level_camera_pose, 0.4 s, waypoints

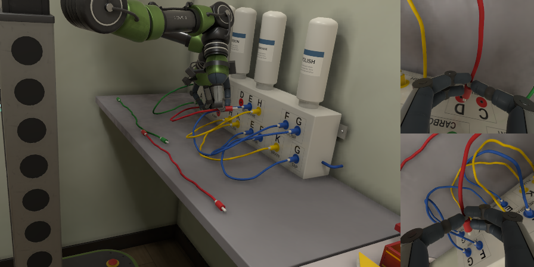R 87 288 1009, 23 96 14, 13 -18 97, 2, tips 0 -12 129, 12 4 131, -12 11 131. L 45 373 1304, 12 99 6, -61 3 79, 3, tips 0 14 128, 12 -3 130, -12 -11 131. Base. Camera 436, 3 34 94, 100 -9 0
R522572502523596514513482597002t500500500i500500500m500500500 L511593576512599506439503579003t500500500i500500500m500500500 B500500500

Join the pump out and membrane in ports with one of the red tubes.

R522572502523596515513482597000t500505497i500495497m500496498 L513599576511599507440501580000t500492495i500507496m500508496
